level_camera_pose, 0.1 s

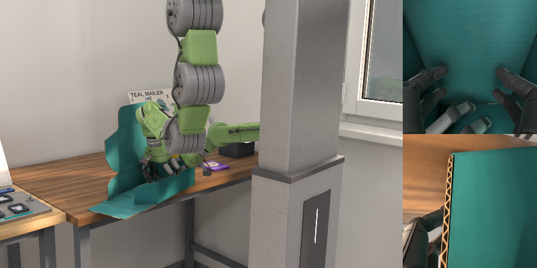R -92 492 1632, -64 66 39, -53 -1 -85, 5, tips 19 -14 144, 18 7 142, -18 8 143, -18 -12 143. L -120 501 1553, 15 96 23, -84 1 54, 69, tips 18 45 146, 18 -40 146, -18 -44 146, -18 45 146. Base. Camera 1324, 0 21 98, 100 -2 0
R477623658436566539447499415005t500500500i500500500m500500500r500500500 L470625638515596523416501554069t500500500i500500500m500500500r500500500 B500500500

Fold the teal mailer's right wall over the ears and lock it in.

R478626659435565540447499415000t500503499i500493497m499489495r500506498 L471629636515596523416500554092i500477500
